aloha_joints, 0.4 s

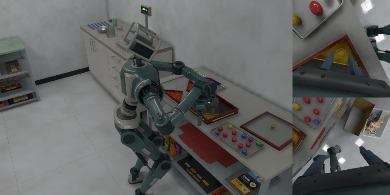R joints 143 94 -118 124 -78 112 -128, 298 -405 216, 0 -1 -100, -32 -95 1, 110. L joints 89 -22 -103 44 -82 81 -54, 473 -166 51, 0 0 -100, -88 48 0, 43. Torso joints 340. Base. Camera -210 -1566 1118, 15 84 -52, 98 -20 -5
[1.546, -0.385, -1.790, 0.760, -1.434, 1.409, -0.936, 0.39, 2.497, 1.633, -2.065, 2.161, -1.368, 1.960, -2.234, 1.00, 0.340, 0.000, 0.000, 0.000]

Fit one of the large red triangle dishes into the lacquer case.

[1.641, -0.172, -1.773, 1.119, -1.410, 1.410, -0.431, 0.49, 2.497, 1.633, -2.065, 2.161, -1.368, 1.960, -2.234, 1.00, 0.340, 0.000, 0.000, 0.000]
